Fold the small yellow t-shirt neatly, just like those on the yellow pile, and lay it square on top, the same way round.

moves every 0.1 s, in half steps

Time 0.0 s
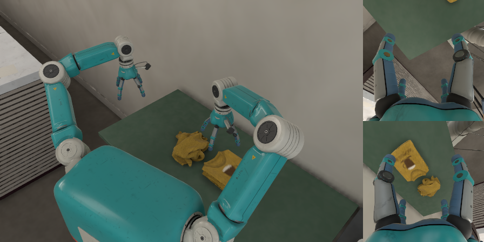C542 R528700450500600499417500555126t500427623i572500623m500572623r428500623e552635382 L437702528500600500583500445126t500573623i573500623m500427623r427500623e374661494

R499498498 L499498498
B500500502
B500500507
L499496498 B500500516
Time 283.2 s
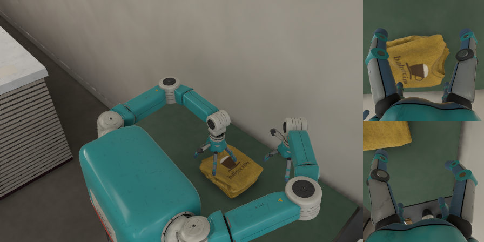C542 R596736446509599509597494476126t500417618i560500623m500559623r418500618e576684371 L529747464500600500401500513126t500583618i583500618m500417618r417500618e482696519

R505492432494510505500e510486445 L537504505500496500500
R505492432495510507500 L534506505500496500500
R504492435497512506500 L531506504
R501494438496510505500 L530508505500496500500
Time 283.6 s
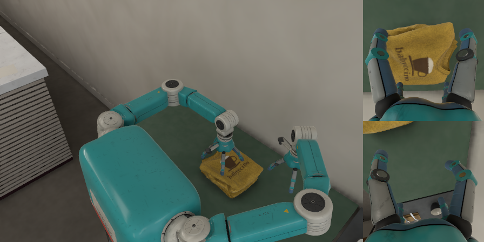C542 R597735433506600506595496470126t500417618i560500623m500559623r418500618e578681359 L536749465499600500401500511126t500583618i583500618m500417618r417500618e485697516

R501494441496510505500 L530508505502496499500
R501494445496508505500 L526508502
R499494451496508505500 L522506502499496498500
R497494456496508505500 L517506502
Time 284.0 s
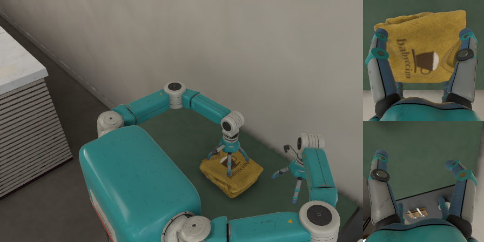C542 R598734419502600502593499463126t500417618i560500623m500559623r418500618e578681349 L542751466500600500400500508126t500583618i583500618m500417618r417500618e487699513

R498496462497506504500 L515506503500498500500
R498496467497504504500 L513506502
R498498474 L510504502
R497498481498502501500 L506502499500498500500
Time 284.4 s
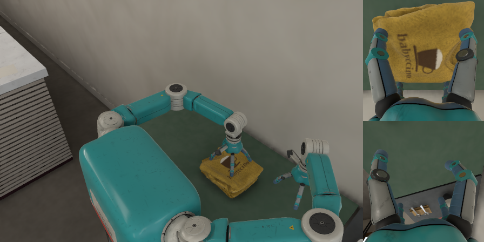C542 R598734413500600500592500460126t500417618i560500623m500559623r418500618e578680343 L545753467500600500400500507126t500583618i583500618m500417618r417500618e488700511

hold
R500496496
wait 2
L500498500
L501500497
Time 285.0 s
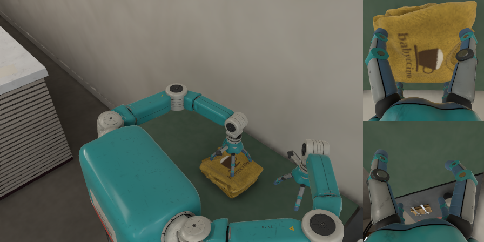C542 R598734412500600500592500460126t500417618i560500623m500559623r418500618e578680342 L546753467500600500400500507126t500583618i583500618m500417618r417500618e489700511

L502504495
R497498499 L503508494
L503510494
L503512494
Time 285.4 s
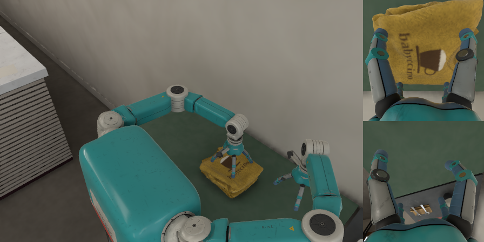C542 R598734412500600500592500460126t500417618i560500623m500559623r418500618e578680342 L547755466499600500400500506126t500583618i583500618m500417618r417500618e489701509

L503514492e505504493
L502516495e503502496
L501514497
L499514498
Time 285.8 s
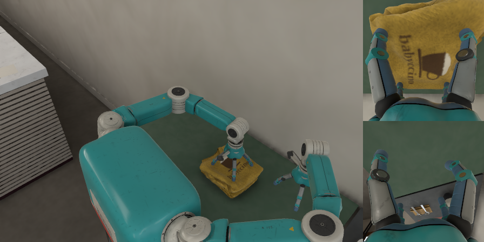C542 R598734412500600500592500460126t500417618i560500623m500559623r418500618e578681342 L547759465499600500400499507126t500583618i583500618m500417618r417500618e490702508

L499514498
L499514498
L499512498
L499510498
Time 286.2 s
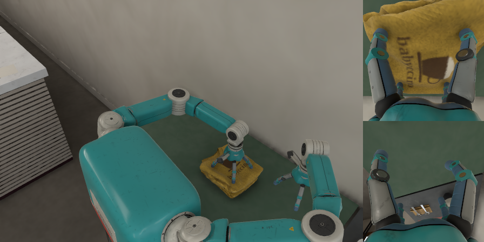C542 R598734412500600500592500460126t500417618i560500623m500559623r418500618e578681342 L548762465499600500400499506126t500583618i583500618m500417618r417500618e490704508

L497506499
L497504499
hold
hold
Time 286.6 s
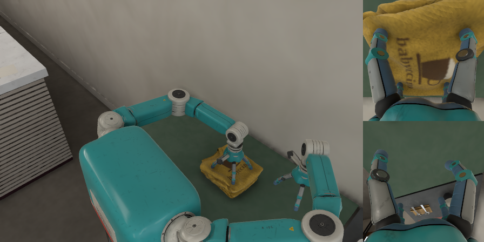C542 R598734412500600500592500460126t500417618i560500623m500559623r418500618e578681342 L547764465500600500400500507126t500583618i583500618m500417618r417500618e490705508

hold
L498498501
L499498503
L500498504500502500500
L498498505
L499498507
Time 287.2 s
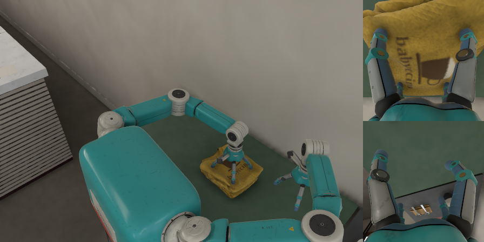C542 R598734412500600500592500460126t500417618i560500623m500559623r418500618e578681342 L548764466500600500400500507126t500583618i583500617m500417618r417500618e490705509

L499498507
L498498505500502500500
L497498504
hold
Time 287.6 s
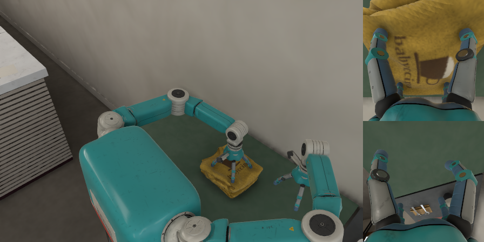C542 R598734412500600500592500460126t500417618i560500623m500559623r418500618e578681342 L548764467499600500400499508126t500583618i583500617m500417618r417500618e489705509

hold
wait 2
L497500499
L498502501
L498504501
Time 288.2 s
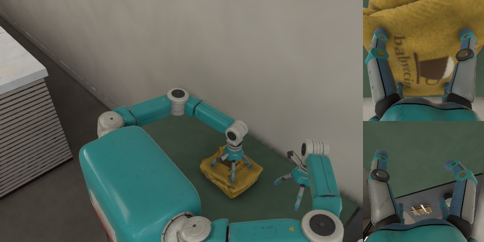C542 R598734412500600500592500460126t500417618i560500623m500559623r418500618e578681342 L547764467500600500400500508126t500583618i583500617m500416618r417500618e489705509

hold
L498500501
L499500503
L498500505500502500500
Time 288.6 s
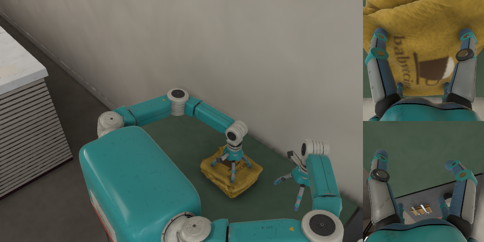C542 R598734412500600500592500460126t500417618i560500623m500559623r418500618e578681342 L547765467500600500400500509126t500583618i583500617m500416618r417500618e489705509

L499500507
L499498507
L497498508
L497498508
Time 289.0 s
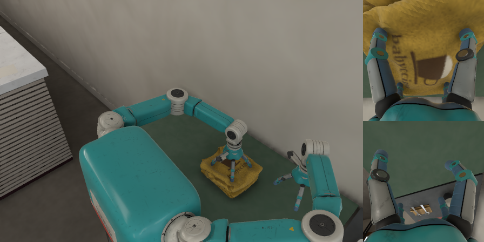C542 R598734412500600500592500460126t500417618i560500623m500559623r418500618e578681342 L547765469500600500400500509126t500583618i584500617m500416618r417500618e489705510

L499498507500502500500
L500498504
hold
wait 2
L499498503
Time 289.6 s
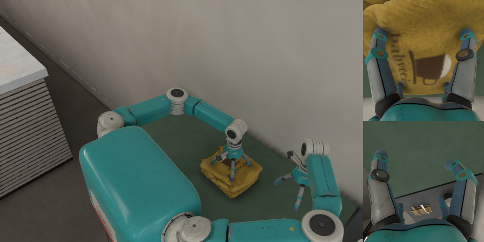C542 R598734412500600500592500460126t500417618i560500623m500559623r418500618e578681342 L548765470500600500401500510126t500583618i584500617m500416618r417500618e488706511

L498498505
L497500506
L497500506
L497498508
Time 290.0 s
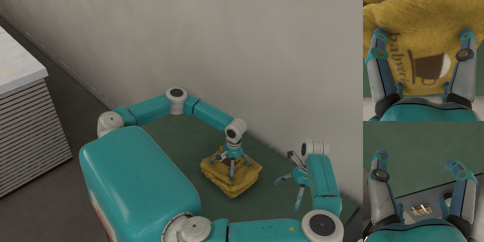C542 R598734412500600500592500460126t500417618i560500623m500559623r418500618e578681342 L547765471500600500401500510126t500583618i584500617m500416618r417500618e488706511

L497498508500502500500
L499498507
L498498505
L499492503
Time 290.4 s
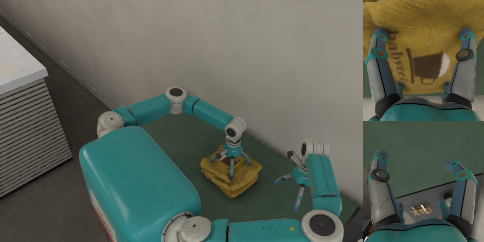C542 R598734412500600500592500460126t500417618i560500623m500559623r418500618e578681342 L547765473500600500401500511126t500583618i584500617m500416618r417500618e487706512

L498486501
L499478498
L499474498
L499470498
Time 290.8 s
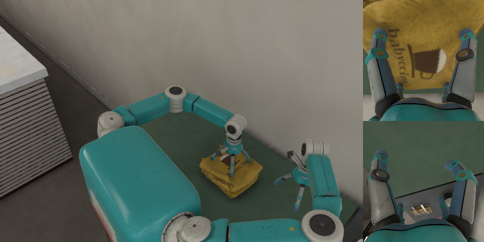C542 R598734412500600500592500460126t500417618i560500623m500559623r418500618e578681342 L547761473500600500401500511126t500583618i583500617m500416618r417500618e487704512

L496468497
L493466495
L487464489500498500500
L476464481
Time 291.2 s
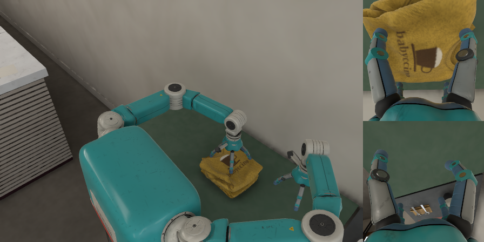C542 R598734412500600500592500460126t500417618i560500623m500559623r418500618e578681342 L545753471500600500401500510126t500583618i583500617m500416618r417500618e487700513

L468464474500498500500
L464470469500498500500e493482508
L460476467500498500500e496480505
L460486467500498500500
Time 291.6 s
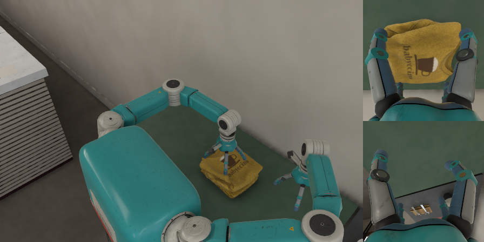C542 R598734412500600500592500460126t500417618i560500623m500559623r418500618e578680342 L538748465500600500400500509126t500583618i583500617m500416618r417500618e486696515

L462492466500498500500
L463498468
L463498468
L462500466
